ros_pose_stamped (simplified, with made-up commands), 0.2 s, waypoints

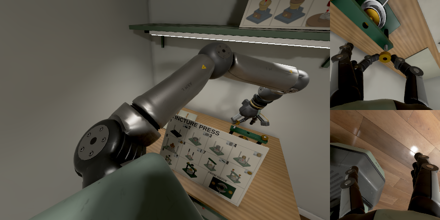R 67 -351 375, 9 -12 -99, -43 -90 7, 126, tips 0 -75 145, 23 74 147, 0 74 147, -23 74 147. L 678 213 1041, 8 20 -98, -94 34 -1, 23, tips 0 22 145, 23 -78 145, 0 -19 146, -23 -78 144. Base. Head 58 41. Camera 99 71 1499, 41 64 -65, 84 -54 0
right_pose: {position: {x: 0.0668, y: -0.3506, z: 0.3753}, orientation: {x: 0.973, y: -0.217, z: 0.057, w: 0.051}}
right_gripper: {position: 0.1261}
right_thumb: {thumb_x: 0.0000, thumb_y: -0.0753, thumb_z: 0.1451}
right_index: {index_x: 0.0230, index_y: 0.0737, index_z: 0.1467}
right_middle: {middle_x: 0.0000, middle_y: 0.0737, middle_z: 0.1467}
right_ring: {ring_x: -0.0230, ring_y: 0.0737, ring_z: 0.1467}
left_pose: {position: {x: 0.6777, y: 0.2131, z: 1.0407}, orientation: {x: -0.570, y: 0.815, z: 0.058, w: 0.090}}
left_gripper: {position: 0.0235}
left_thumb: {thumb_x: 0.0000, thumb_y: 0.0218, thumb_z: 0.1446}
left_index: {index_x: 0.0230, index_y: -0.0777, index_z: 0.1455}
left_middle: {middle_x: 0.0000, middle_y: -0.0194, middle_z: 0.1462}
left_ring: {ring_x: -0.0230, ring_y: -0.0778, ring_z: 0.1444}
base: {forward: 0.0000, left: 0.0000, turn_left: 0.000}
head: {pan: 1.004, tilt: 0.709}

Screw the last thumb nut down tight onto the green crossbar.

right_pose: {position: {x: 0.0664, y: -0.3503, z: 0.3756}, orientation: {x: 0.973, y: -0.216, z: 0.059, w: 0.050}}
right_index: {index_x: 0.0230, index_y: 0.0736, index_z: 0.1468}
right_middle: {middle_x: 0.0000, middle_y: 0.0736, middle_z: 0.1468}
right_ring: {ring_x: -0.0230, ring_y: 0.0736, ring_z: 0.1468}
left_pose: {position: {x: 0.6749, y: 0.2093, z: 1.0333}, orientation: {x: -0.570, y: 0.815, z: 0.058, w: 0.090}}
left_gripper: {position: 0.0095}
left_thumb: {thumb_x: 0.0000, thumb_y: 0.0099, thumb_z: 0.1406}
left_index: {index_x: 0.0230, index_y: -0.0776, index_z: 0.1455}
left_middle: {middle_x: 0.0000, middle_y: -0.0007, middle_z: 0.1391}
left_ring: {ring_x: -0.0230, ring_y: -0.0775, ring_z: 0.1446}
base: {forward: 0.0004, left: -0.0003, turn_left: 0.001}
head: {pan: 1.002, tilt: 0.709}
